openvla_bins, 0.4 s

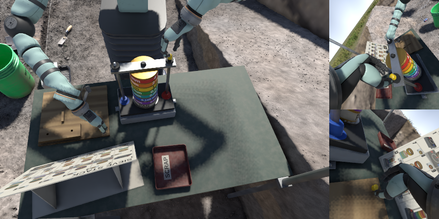R -276 73 867, -4 46 89, 77 58 -27, 32, tips 12 17 105, 18 62 105, 4 61 105. L 21 -198 678, -4 46 89, 82 -50 29, 20, tips 12 -23 104, 18 -55 106, 3 -55 105. Base. Camera 1587, 4 -46 -89

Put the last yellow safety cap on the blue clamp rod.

128 129 130 128 128 128 99 128 129 128 128 128 128 128 128 128 128 128 128 128 128 128 62 128 128 128 128 128 128 128 128 128 128 128 128
